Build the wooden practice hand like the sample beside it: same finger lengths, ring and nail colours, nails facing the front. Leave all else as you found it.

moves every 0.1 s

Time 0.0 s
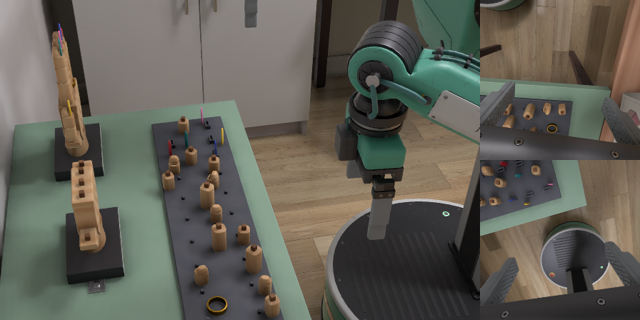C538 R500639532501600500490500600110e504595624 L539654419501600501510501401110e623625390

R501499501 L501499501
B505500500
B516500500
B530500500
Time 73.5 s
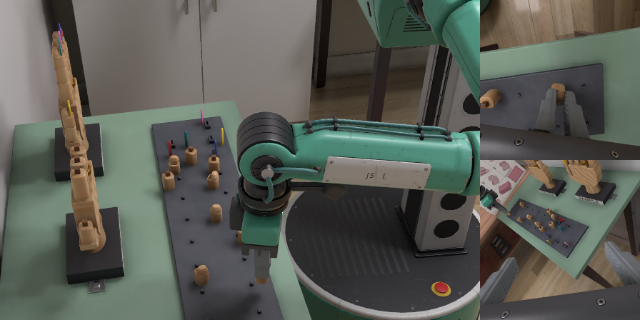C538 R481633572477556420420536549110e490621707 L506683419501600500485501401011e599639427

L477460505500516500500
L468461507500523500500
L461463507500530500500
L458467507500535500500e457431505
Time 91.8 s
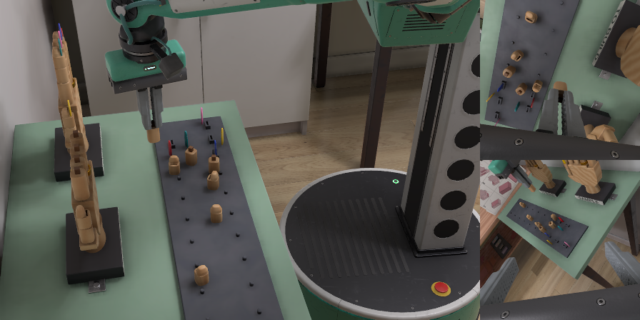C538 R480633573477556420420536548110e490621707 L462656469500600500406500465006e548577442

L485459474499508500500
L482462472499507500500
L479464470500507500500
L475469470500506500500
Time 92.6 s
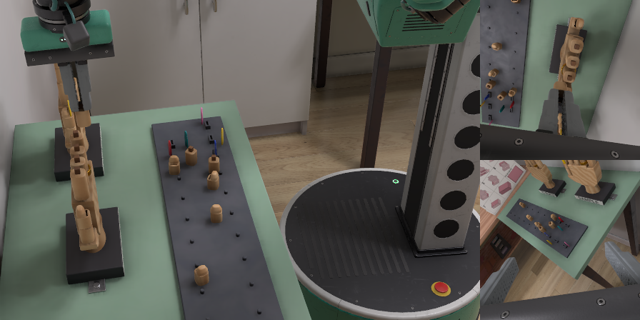C538 R480633573477556420421536549110e490621707 L442634446501600499402501479006e536574449

L488499495500500501500
L495500499
L499500500
hold
hold
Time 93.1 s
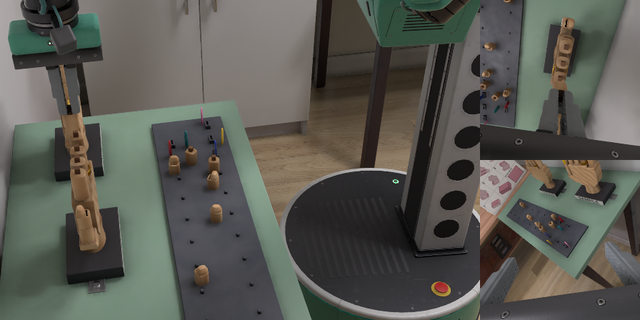C538 R481633573477556420420536548110e490621707 L440634445500600499402500479006e533575451

L501505501
L501512500
L501516500
L502516501
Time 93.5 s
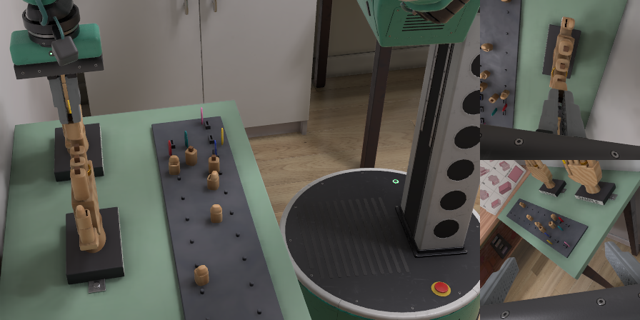C538 R480633573477556420420536548110e490621707 L440639444500600499402500479006e533577450

L502512501
L501507501
L501506501
L501508501
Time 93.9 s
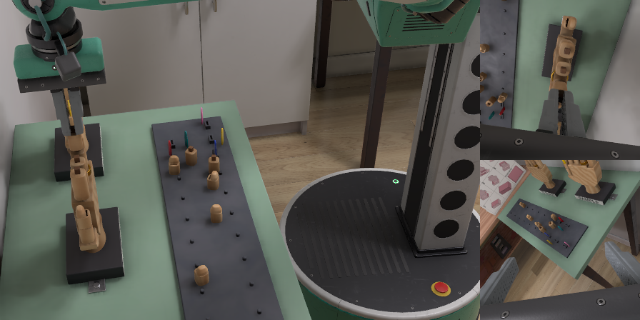C538 R481633573477556420420536548110e490621707 L440643444500600499402500479006e533579449

L501511501
L501515500
L501515500
L501518500
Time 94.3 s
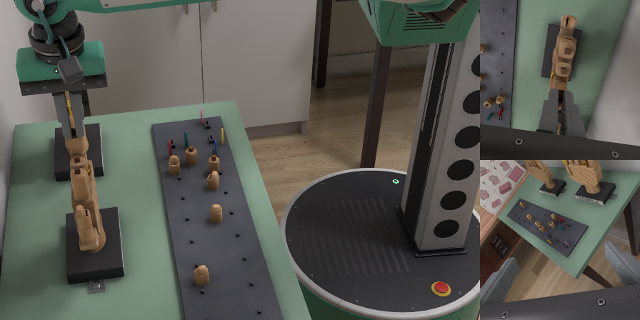C538 R481633573477556420420536548110e490621707 L440644445499600499402499479006e532579449

hold
hold
L502513499
L502508499
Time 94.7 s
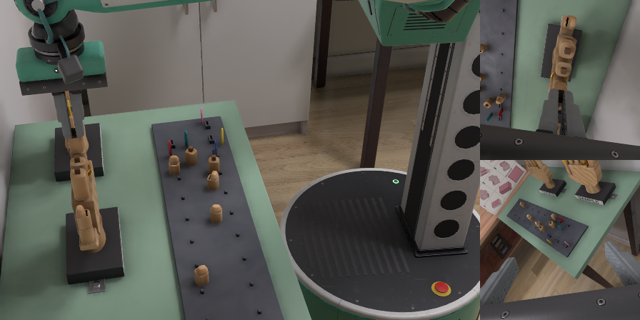C538 R481633573477556420420536548110e490621707 L440644445499600499402499479006e532579449

L502504500
L501501500
L501500500
hold
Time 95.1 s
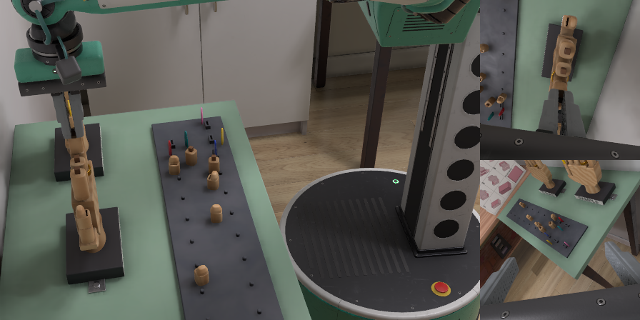C538 R480633573477556420421536548110e490621707 L440644445500600500402500479006e532579449

hold
L502499500
L501498500500501500510
L501498500500501500508
hold
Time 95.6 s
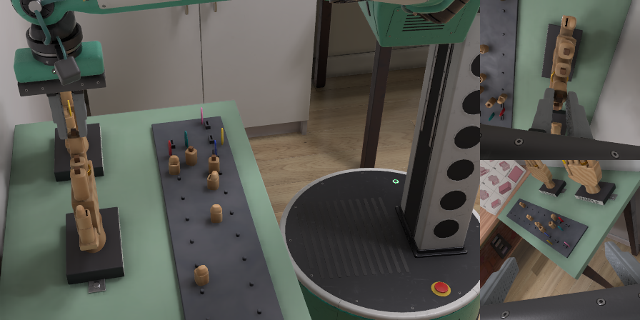C538 R480633573477556420420536548110e490621707 L440644444500600500402500480016e532579449

hold
hold
L501494501
L503489502
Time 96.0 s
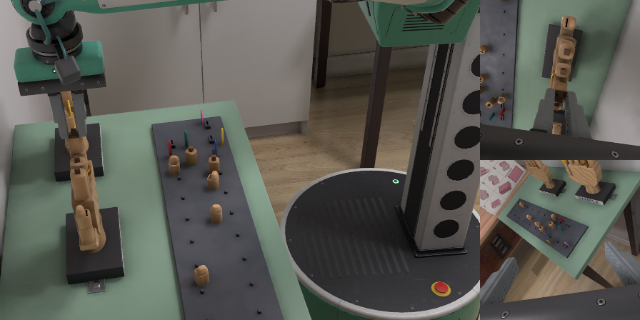C538 R480633573477556420420536548110e490621707 L440643444500600500402500480014e533579449

L509487505
L516490508
L526498515499501500500
L534508522500502500500
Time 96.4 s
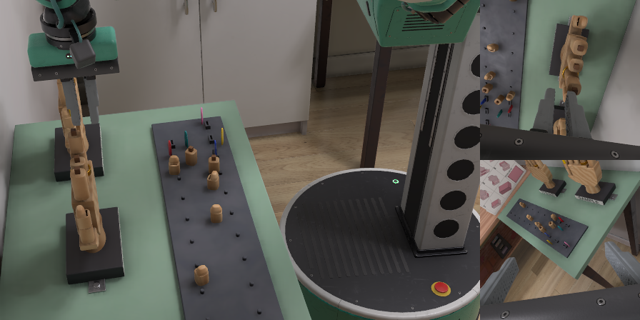C538 R480633573477556420420536548110e490621707 L446640448500600499402500480014e539576446

L537516527500503500500
L536521529500504500500
L534524530500505499500
L533526531501505499500
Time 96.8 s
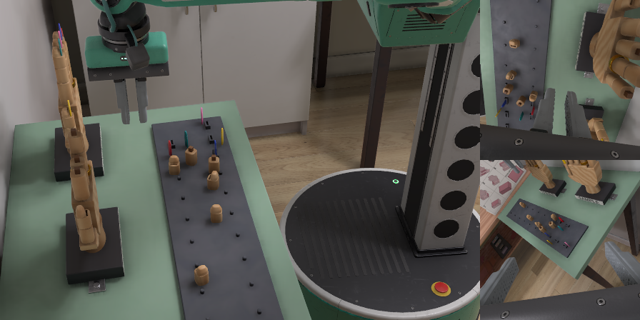C538 R481633573477556420420536548110e490621707 L461649460500600499401500486014e550578440

L532527531501505500500
L531528531500506500500
L530530531500506500500
L528531530501505500500
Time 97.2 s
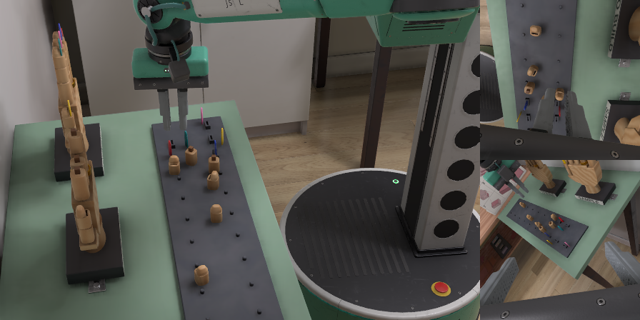C538 R481633573477556420420536548110e490621707 L473662474500600499400500495014e555581437

L527532529501504500500
L525533528500503499500
L521531523500502499500
L515527518500502500500
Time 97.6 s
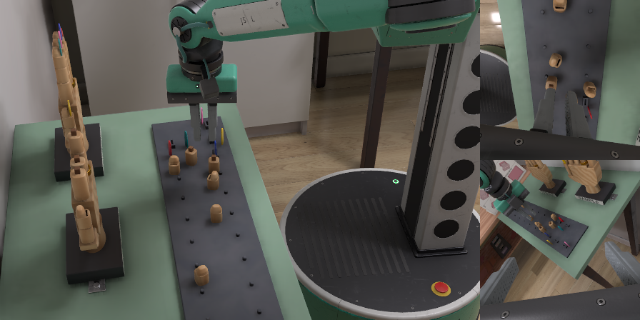C538 R480633573477556420420536548110e490621707 L483677485501600499400501500014e552583437

L509520511
L505513505
L503505502501500500500
hold
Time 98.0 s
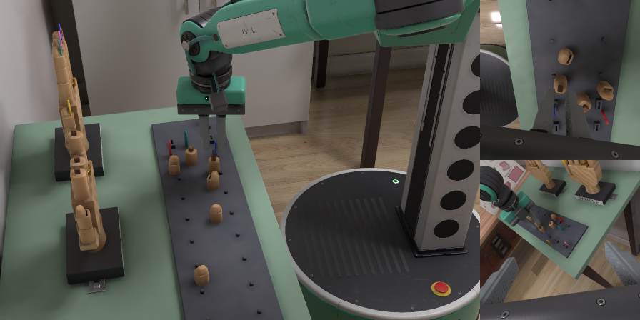C538 R480633573477556420420536548110e490621707 L486683488501600500400501501014e550584437

hold
L500499500
L500500500
L501503501
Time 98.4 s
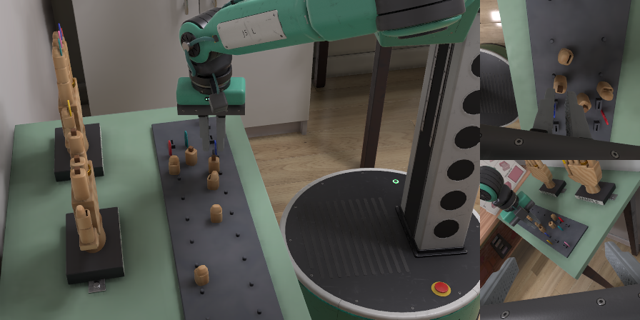C538 R480633573477556420420536548110e490621707 L486683488500600500400500501014e550585437

L501506501
L500508500
L500510500
L501509501
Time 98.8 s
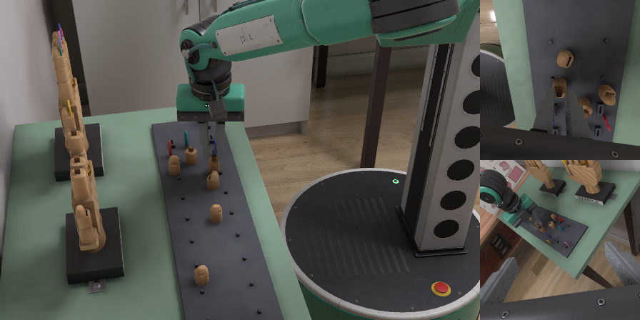C538 R480633573477556420420536548110e490621707 L486687488501600500400501501014e548586438

L501507501
L501504501
L501502500
hold
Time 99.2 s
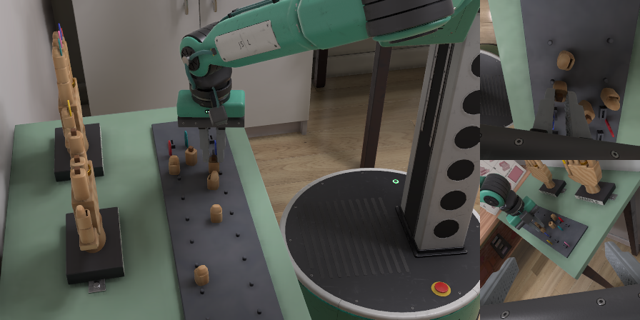C538 R480633573477556420420536548110e490621707 L486690488500600500400500501014e547586438

hold
L501499501500499500486
hold
hold
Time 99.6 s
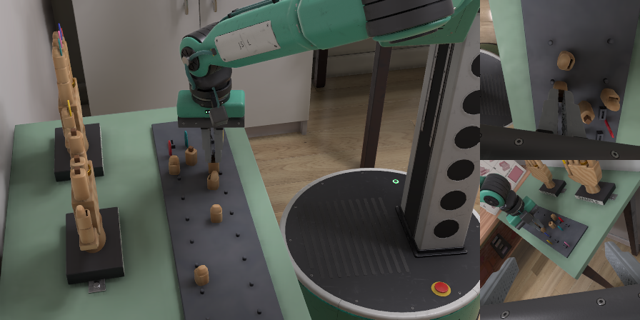C538 R480633573477556420420536548110e490621707 L486690488500600500400500500006e547586438

hold
hold
L501492500
L501483500
L501469500
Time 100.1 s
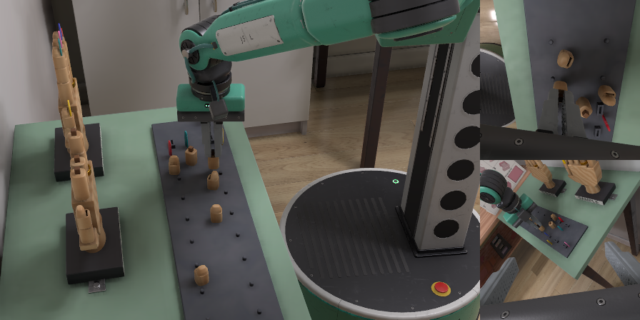C538 R480633573477556420420536548110e490621707 L486685488500600500400500500006e549585437

L499458498499500500500
L494452491499499500500
L489452483499498500500
L483455476500497500500
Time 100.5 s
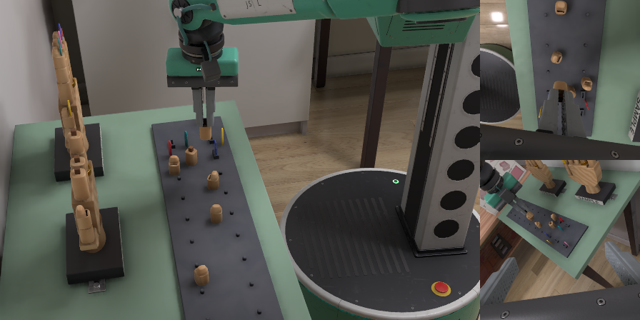C538 R481633573477556420420536548110e490621707 L483667484500600499400500498006e556580437

L480459471500496500500
L477463468500495500500
L474465466499494500500
L472468465499494500500
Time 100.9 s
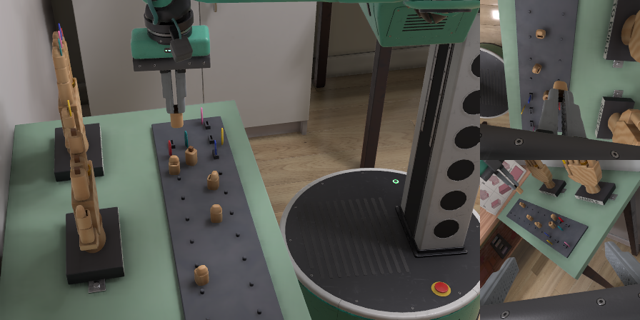C538 R480633573477556420420536549110e490621707 L471649468501600500401501490006e558578438

L471471465499494500500
L470474464500494501500
L468475464500495501500
L467479464499496500500
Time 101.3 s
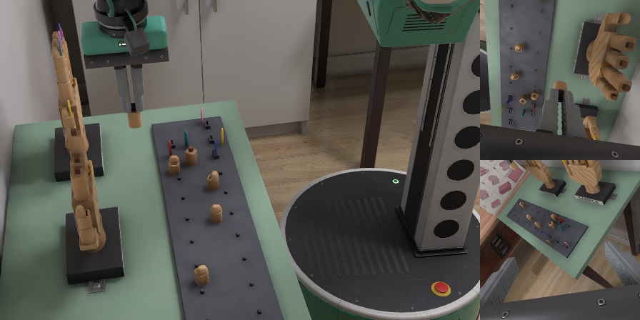C538 R481633572477556420420536549110e490621707 L458638452500600500402501482006e552575441

L465482465499497500500
L465487471
L469492478
L477497486
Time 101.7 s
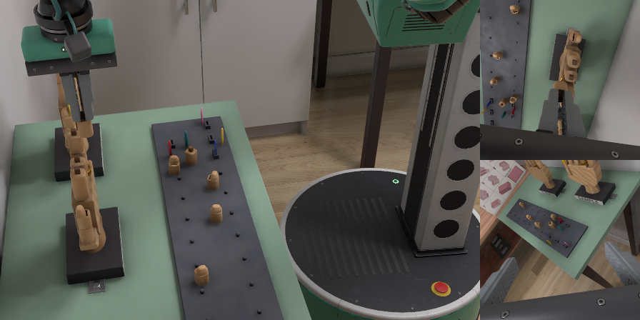C538 R480633573477556420421536549110e490621707 L445634440501600500402501480006e538575448

L486500494
L494500498
hold
hold
hold
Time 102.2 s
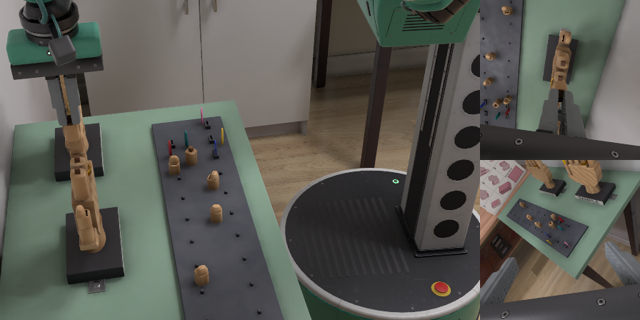C538 R481633573477556420420536548110e490621707 L441634438500600499402500480006e534576450

L501506501
L501513501500499500500
L501516501
L501515501
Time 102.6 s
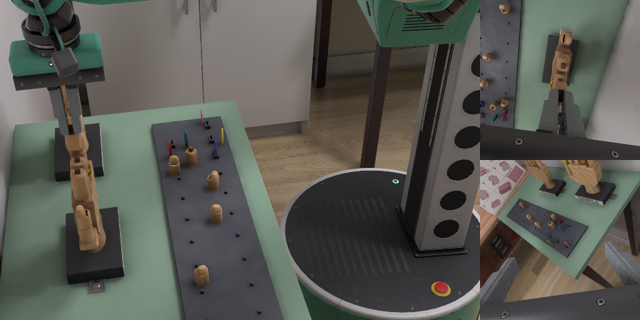C538 R480633573477556420420536548110e490621707 L441639438501600499402500479006e534578449

L501512501
L501508501
L501507501
L502508501
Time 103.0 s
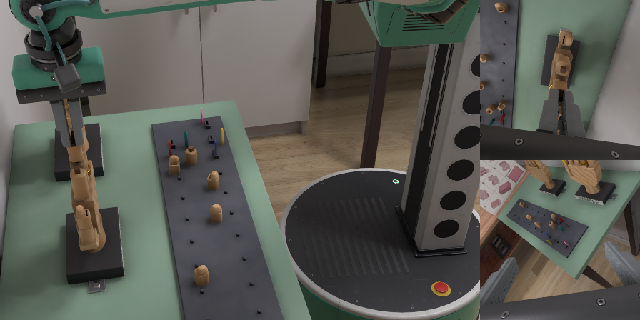C538 R481633573477556420420536548110e490621707 L441643438500600499402500479006e533579448

L502512500
L501515500
L501515500
L501518500
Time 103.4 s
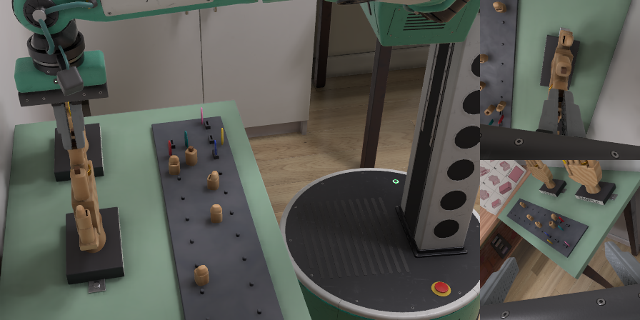C538 R481633573477556420420536548110e490621707 L441644438500600499402499479006e533580448

hold
hold
L501513499
L501508499
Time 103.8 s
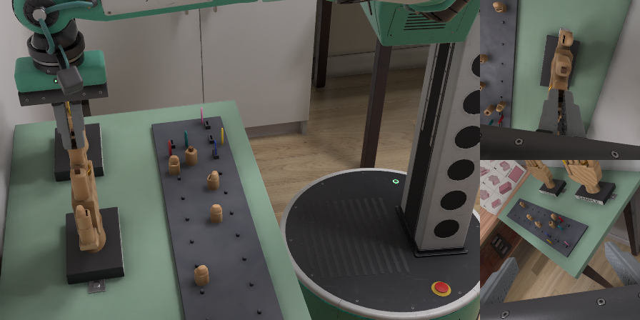C538 R481633573477556420420536548110e490621707 L441644438500600499402500479006e533580448

L501504499
L501501500
L502500500
hold
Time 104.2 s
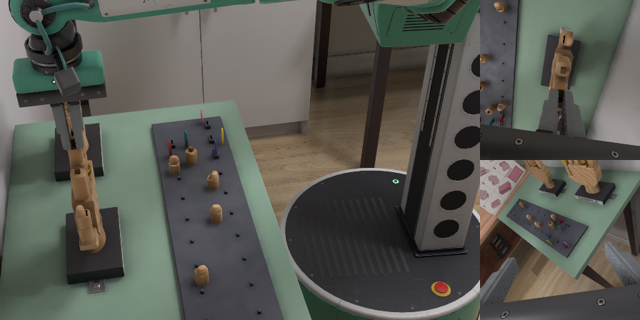C538 R480633573477556420421536548110e490621707 L441644438501600499402501479006e533580448

hold
L501499500
L501499500500500500510
L501499500500500500508
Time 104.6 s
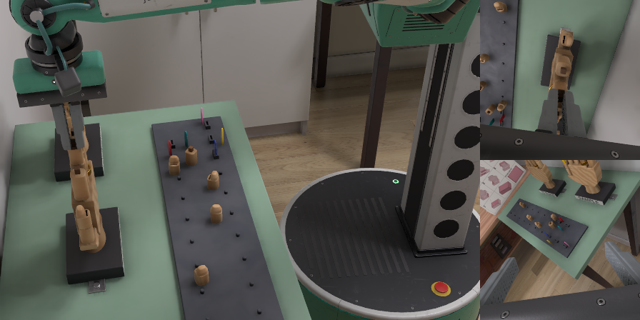C538 R480633573477556420420536548110e490621707 L441644438501600500402500479016e533580448

hold
hold
L501498501
L501493501
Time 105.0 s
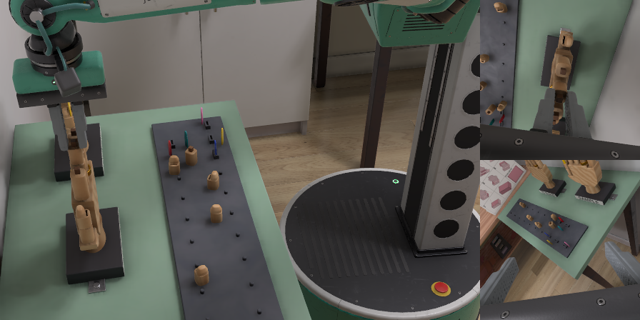C538 R480633573477556420420536548110e490621707 L441644438501600500402501479014e533580448

L503488502
L511486506500501501500
L520488510500502501500
L530495518499504500500
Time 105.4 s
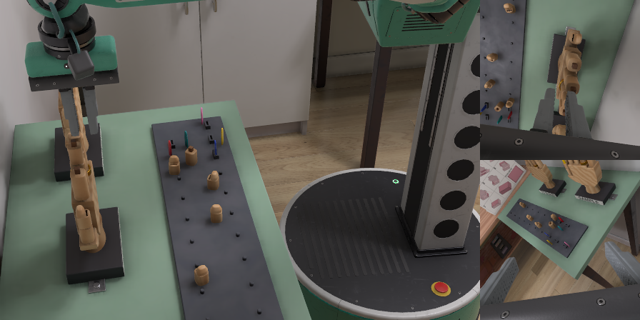C538 R480633573477556420420536548110e490621707 L447639441500600500402500481014e538577446

L536504528499507500500
L536513535500510500500
L532519538500512499500
L528523540500515499500
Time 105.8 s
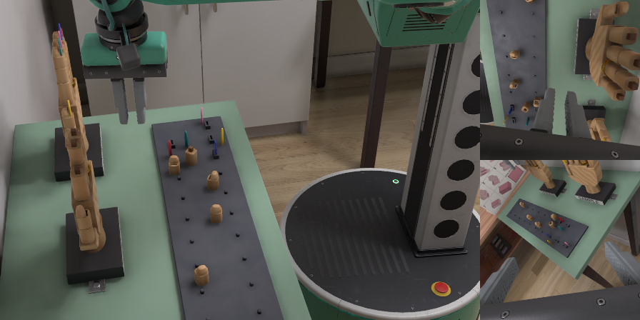C538 R481633573477556420420536548110e490621707 L461646456500600499400500497014e551577440

L525525540501516500500
L523528540501517500500
L520529540500517500500
L518531541500516500500
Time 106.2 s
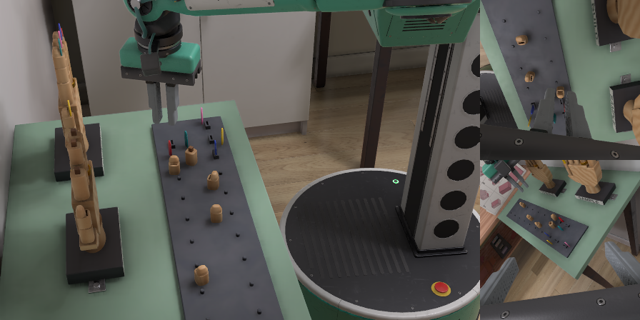C538 R481633573477556420420536548110e490621707 L469659473500600499403500523014e553580438

L515532541501515499500
L513534539501514499500
L512535536500511500500
L509534529500507501500
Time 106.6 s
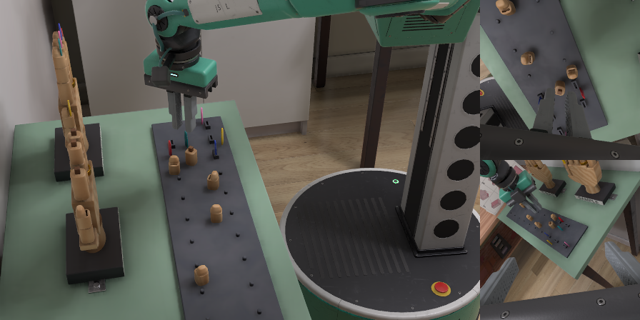C538 R480633573477556420421536549110e490621707 L474674490500600499408501540014e545581441

L506530522501505500500
L504522514
L502514507
L502506502
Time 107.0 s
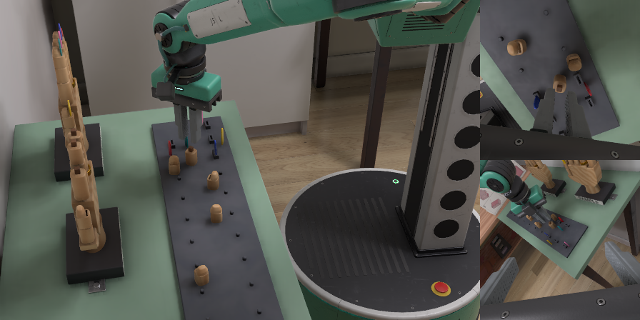C538 R480633573477556420420536548110e490621707 L475683495501600500410501543014e538582444

hold
hold
hold
L500502501
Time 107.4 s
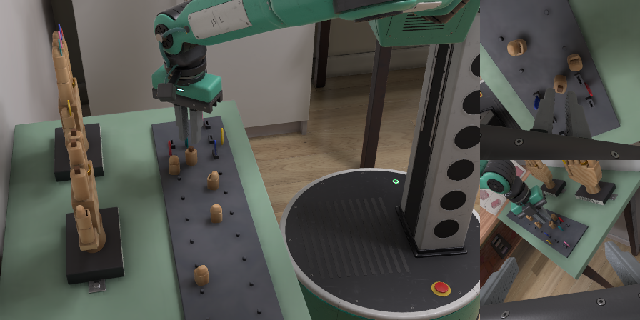C538 R480633573477556420420536548110e490621707 L475683494500600500410500543014e538583444

L500506501
L501509500
L501510500
L501510501
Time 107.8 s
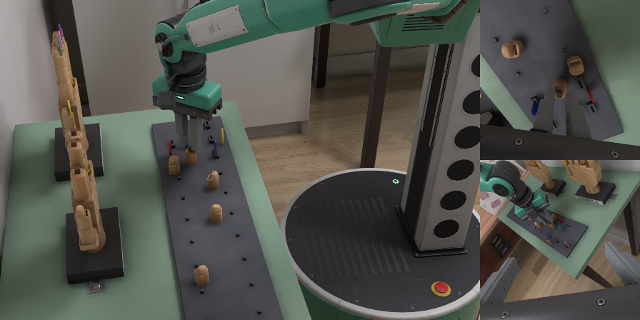C538 R480633573477556420420536548110e490621707 L475688495500600500410500543014e537584444

L501507501
L501504500
L501502500
hold
